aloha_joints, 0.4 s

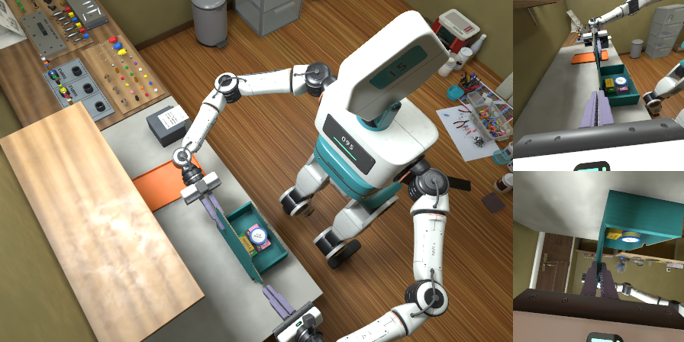R joints 70 43 -80 70 -28 60 -90, 553 -73 948, 2 95 -31, -100 2 0, 8. L joints 82 46 -83 59 -36 79 -86, 571 182 984, -1 -87 -50, -100 1 0, 4. Torso joints 333. Base. Camera 752 281 2120, -31 -34 -89, -80 60 4
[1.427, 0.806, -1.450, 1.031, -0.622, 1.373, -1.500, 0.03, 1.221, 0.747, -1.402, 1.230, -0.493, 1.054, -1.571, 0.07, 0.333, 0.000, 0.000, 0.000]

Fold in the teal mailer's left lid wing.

[1.426, 0.735, -1.485, 0.993, -0.610, 1.328, -1.509, 0.00, 1.221, 0.747, -1.401, 1.231, -0.492, 1.054, -1.570, 0.00, 0.332, 0.000, 0.000, 0.000]
